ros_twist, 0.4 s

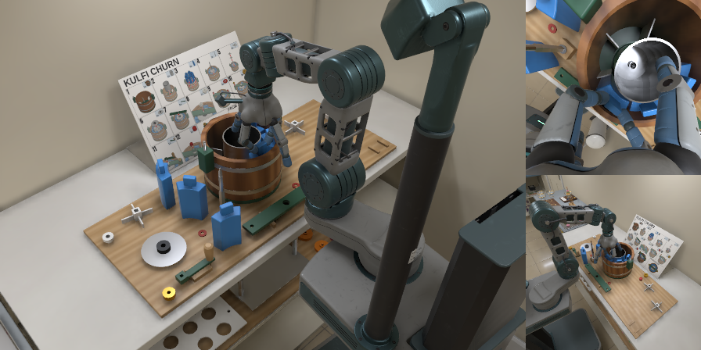R 478 54 177, -1 0 -100, 12 -99 0, 26, tips 0 -22 156, 98 0 156, 0 23 156, -97 0 156. Base. Camera -372 686 1039, 59 -44 -68, -60 -80 0

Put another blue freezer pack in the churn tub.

twist: {linear: {x: -0.001, y: 0.000, z: -0.033}, angular: {x: 0.00, y: 0.00, z: 0.00}}
gripper: {position: 0.011}
thumb: {thumb_x: 0.000, thumb_y: 0.000, thumb_z: 0.000}
index: {index_x: 0.000, index_y: 0.000, index_z: 0.000}
middle: {middle_x: 0.000, middle_y: 0.000, middle_z: 0.000}
ring: {ring_x: 0.000, ring_y: 0.000, ring_z: 0.000}
cmd_vel: {linear: {x: 0.000, y: 0.000}, angular: {z: 0.000}}
